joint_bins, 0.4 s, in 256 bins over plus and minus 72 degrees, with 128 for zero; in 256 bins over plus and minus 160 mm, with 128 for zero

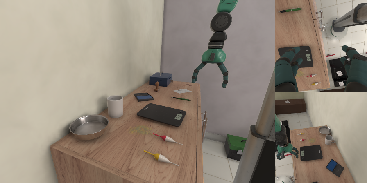R joints 87 33 137 -8 10 -170, 69 -337 184, -2 -2 -100, -1 100 -1, 112, tips 18 -64 147, 18 64 147, -18 64 147, -18 -64 147. Torso joints 966. Camera 771 -276 337, -79 -53 -31, -56 83 1

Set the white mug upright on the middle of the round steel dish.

112 136 114 80 132 206 197 128 130 129 128 121 129 128 121 129 128 135 129 128
